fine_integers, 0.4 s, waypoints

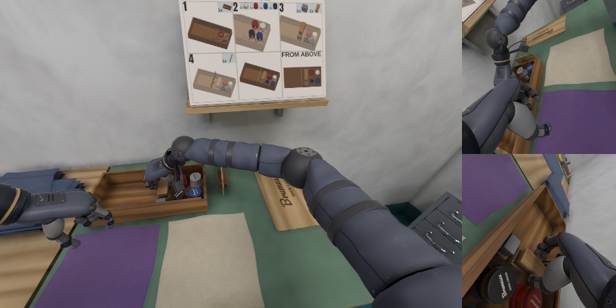R 616 136 853, 36 0 -93, 5 100 2, 40, tips 15 19 124, 24 74 126, 6 75 125, -10 41 62, -22 40 56. L 401 246 944, 0 0 -100, -50 87 0, 31, tips 15 -15 124, 15 -78 125, 6 -44 74, -9 -41 66, -21 -39 59. Base. Head -11 37. Camera 136 -17 1320, 78 -16 -60, -20 -98 0
61626,13590,85260,734,27743,173,4039,1460,1931,12409,2357,7441,12554,638,7499,12543,-1010,4099,6167,-2159,3959,5576,40064,24585,94378,-8078,30354,-63,3123,1489,-1468,12444,1527,-7830,12543,629,-4353,7423,-949,-4059,6616,-2103,-3887,5931,0,0,0,-2006,6421

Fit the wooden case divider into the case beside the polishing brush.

62034,6376,88953,895,27768,149,3311,1510,2376,12359,2357,7085,12508,638,7151,12493,-1010,4017,6606,-2145,3855,5939,40029,24567,94399,-8076,30350,-63,3167,1492,-1456,12444,1529,-7767,12548,630,-4354,7434,-950,-4061,6617,-2082,-3888,5944,-5,0,3,-2002,6419
